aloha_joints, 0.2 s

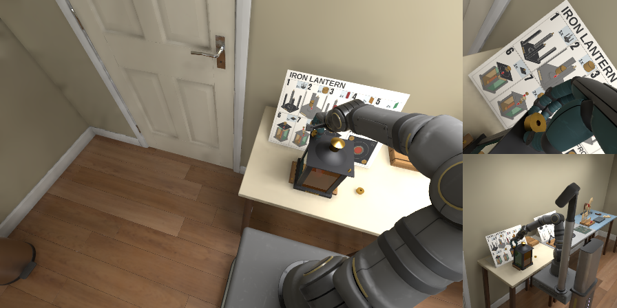R joints 45 24 52 113 -43 20 27, 526 31 192, -2 -2 -100, 99 15 -3, 17, tips 9 24 104, 20 53 105, 5 55 105. Torso joints 568. Base. Head 16 56. Camera 7 178 748, 54 15 -83, 28 -96 0
[0.783, 0.426, 0.910, 1.966, -0.755, 0.356, 0.467, 0.22, 0.009, 0.024, 0.104, 0.020, 0.053, 0.105, 0.005, 0.055, 0.105, 0.568, 0.000, 0.000, 0.000, 0.280, 0.978]

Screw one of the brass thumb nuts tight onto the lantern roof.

[0.289, 0.331, 0.511, 1.942, -1.027, 0.589, 1.376, 0.04, 0.014, 0.035, 0.101, 0.019, 0.049, 0.104, 0.005, 0.048, 0.103, 0.567, 0.000, 0.000, 0.000, 0.279, 0.978]
